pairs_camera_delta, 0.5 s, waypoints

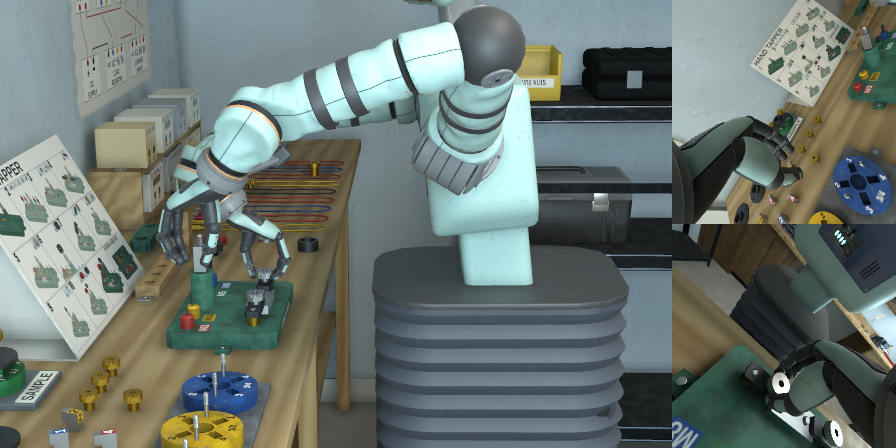R -119 81 1857, 1 96 27, 99 3 -14, 22, tips 12 22 104, 20 56 105, 5 56 105. L -181 41 1418, 1 97 26, 92 9 -38, 19, tips 13 -23 105, 20 -55 105, 5 -55 105. Base. Camera 617, -1 -97 -26

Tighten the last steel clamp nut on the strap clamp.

R: position x=+0 y=+1 z=+1 rotation rx=+0.6 ry=+59.7 rz=+16.3 grip=-16 thumb thumb_x=+2 thumb_y=+11 thumb_z=-3 index index_x=-1 index_y=-6 index_z=-1 middle middle_x=+0 middle_y=-6 middle_z=-2 | L: position x=+0 y=-1 z=+1 rotation rx=-0.1 ry=+0.0 rz=+0.0 grip=+1 thumb thumb_x=+0 thumb_y=+0 thumb_z=+0 middle middle_x=+0 middle_y=-1 middle_z=+0 | base forward=+0 left=+0 turn_left=+0.0
